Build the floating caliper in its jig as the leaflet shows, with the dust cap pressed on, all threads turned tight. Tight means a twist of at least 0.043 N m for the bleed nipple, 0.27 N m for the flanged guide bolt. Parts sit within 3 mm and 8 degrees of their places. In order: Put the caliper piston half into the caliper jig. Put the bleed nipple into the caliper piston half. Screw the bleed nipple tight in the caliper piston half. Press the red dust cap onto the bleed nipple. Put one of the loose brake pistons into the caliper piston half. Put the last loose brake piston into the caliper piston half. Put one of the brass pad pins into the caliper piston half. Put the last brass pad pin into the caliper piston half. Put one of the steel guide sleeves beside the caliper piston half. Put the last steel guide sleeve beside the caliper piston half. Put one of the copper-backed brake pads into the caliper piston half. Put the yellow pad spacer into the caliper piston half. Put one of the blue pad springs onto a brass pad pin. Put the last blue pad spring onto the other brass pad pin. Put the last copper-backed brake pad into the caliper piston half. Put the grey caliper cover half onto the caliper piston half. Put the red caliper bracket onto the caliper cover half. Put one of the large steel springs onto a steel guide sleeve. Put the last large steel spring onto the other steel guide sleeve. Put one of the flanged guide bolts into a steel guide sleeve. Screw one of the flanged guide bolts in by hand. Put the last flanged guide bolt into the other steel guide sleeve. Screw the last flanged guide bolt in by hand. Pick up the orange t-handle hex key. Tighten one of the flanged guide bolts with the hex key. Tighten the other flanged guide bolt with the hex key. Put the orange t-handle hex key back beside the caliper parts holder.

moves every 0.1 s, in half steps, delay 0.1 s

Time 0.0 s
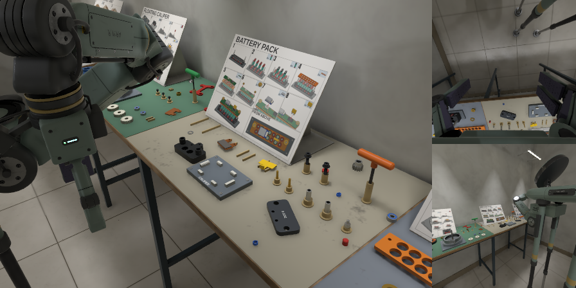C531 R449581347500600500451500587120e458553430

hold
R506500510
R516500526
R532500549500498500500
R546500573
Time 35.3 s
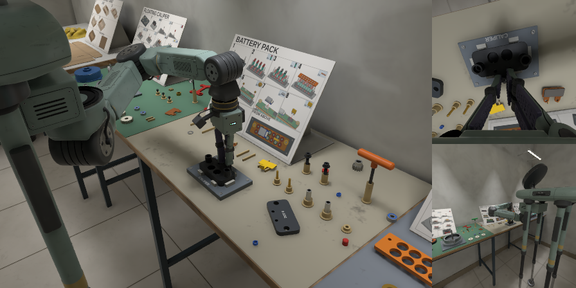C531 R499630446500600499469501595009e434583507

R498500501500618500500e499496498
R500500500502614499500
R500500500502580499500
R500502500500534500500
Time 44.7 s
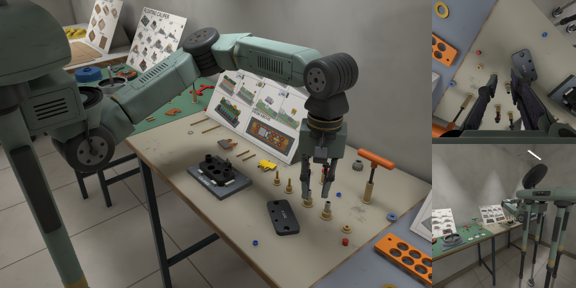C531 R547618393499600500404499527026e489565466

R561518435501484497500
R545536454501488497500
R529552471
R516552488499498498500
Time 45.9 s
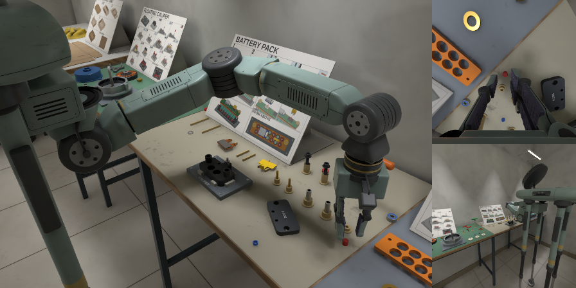C531 R559632380500600500401500517026e500572448

R500530500
R500518500
hold
hold
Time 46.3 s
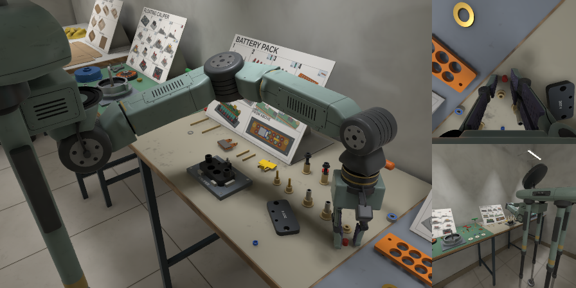C531 R559638380500600500401500517026e501575449

R500498500500498500474
hold
hold
hold
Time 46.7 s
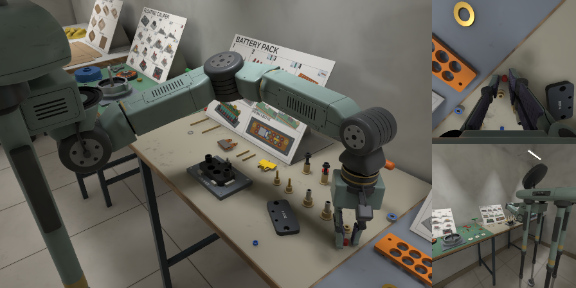C531 R559638380500600500401500516015e501575449

hold
hold
hold
hold
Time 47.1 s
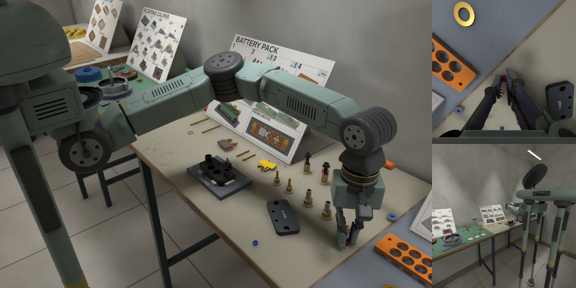C531 R559637380500600500401500516009e501575449

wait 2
R500482500
R498460501
R492432510
R482414520500502500500
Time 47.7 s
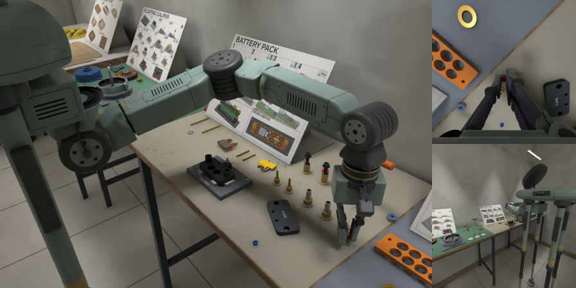C531 R559634380500600500401500516009e500573449

R462412542
R445428559501502502500
R432456574501502502500
R424478583501504502500e444502593
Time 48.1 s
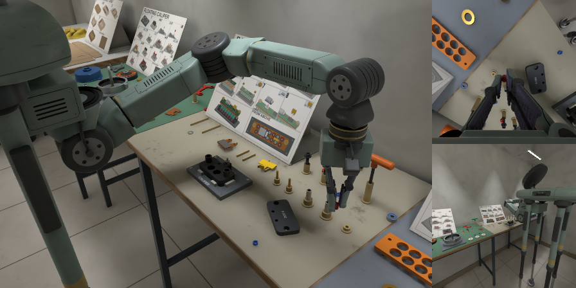C531 R552616388501600500401501517009e493564457

R420492588e440518597
R419498591499502503500
R420500588499502503500
R419502586499504503500
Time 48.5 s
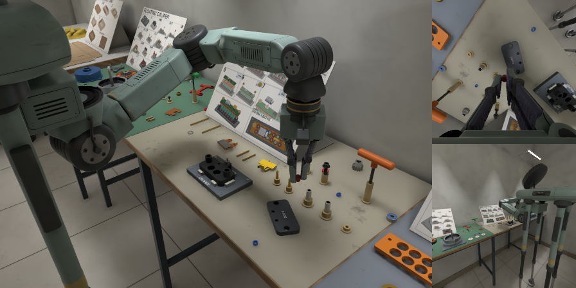C531 R535613406501600500402501519009e480565477

R419502586
R418502589501502502500
R420502588501502502500e394504557
R422502587501504502500e390506550
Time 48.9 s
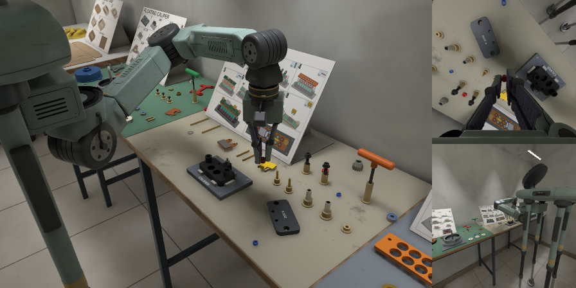C531 R518613425501600500402501521009e460567493

R430504577e401514541
R439510565499502503500
R456528548
R470544532
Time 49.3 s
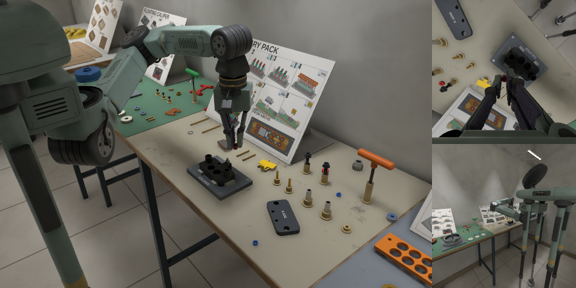C531 R503614441501600500403501523009e439570503

R484542517501502502500
R496530505
R500516500
hold
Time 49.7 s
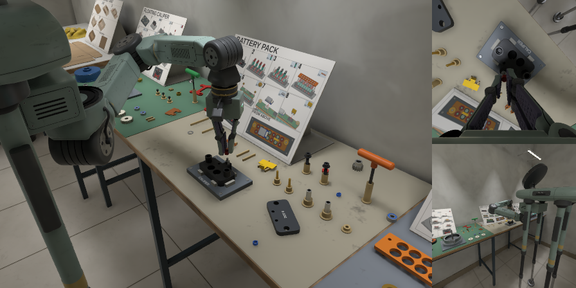C531 R499622446500600500403500524009e433576505

R500500500
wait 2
R500504500
R501508502
R503510501
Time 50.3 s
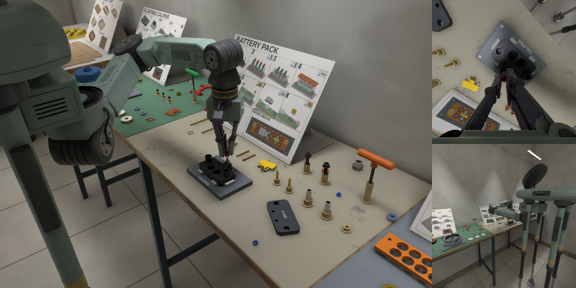C531 R499623446500600500403500524009e433576506

R500510500
R500512500
R500512500
R500512500
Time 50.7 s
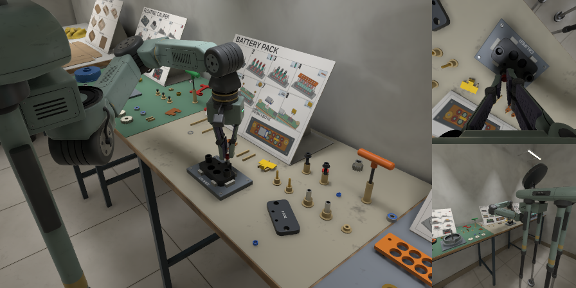C531 R499625446500600500403500524009e433577506

R500512500
R500512500
R500518500
R500522500
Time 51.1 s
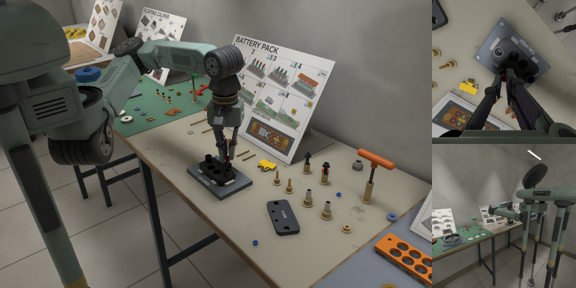C531 R499626446500600500403500524009e433578506

R500524500
hold
R503502501500500500500
hold
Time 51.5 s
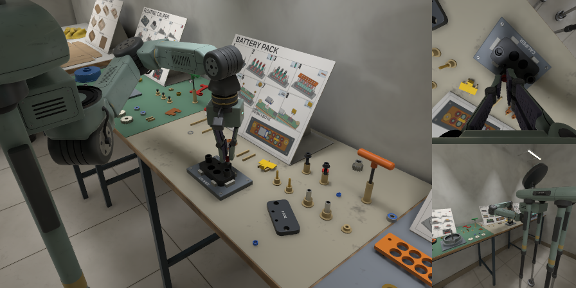C531 R499627446500600500403500524009e433578506

hold
R500502500
hold
hold
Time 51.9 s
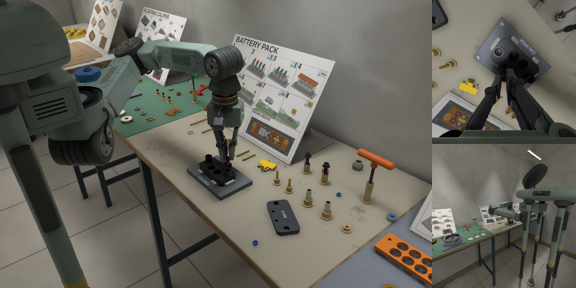C531 R499627446500600500403500524009e433578506

hold
R500500500498500501511
hold
hold
hold
